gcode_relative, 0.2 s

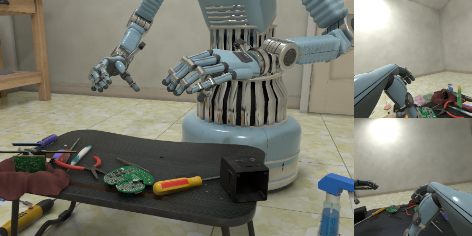R 516 -130 413, 8 77 -63, 97 10 24, 108, tips 16 23 126, 25 155 127, 7 155 127, -11 156 122, -28 156 103. L 618 182 443, 32 -58 -75, -93 -5 -36, 108, tips 16 -23 126, 25 -155 127, 7 -155 127, -11 -156 122, -28 -156 103. Camera 1192 593 561, -77 -59 -25, -61 79 0

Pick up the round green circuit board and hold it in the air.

T1 G91 G1 X3.2 Y6.0 Z-2.1 A-5.0 B-1.5 C4.5 S108.0
T2 G91 G1 X20.2 Y-8.2 Z-9.8 A5.6 B0.8 C-5.9 S108.0
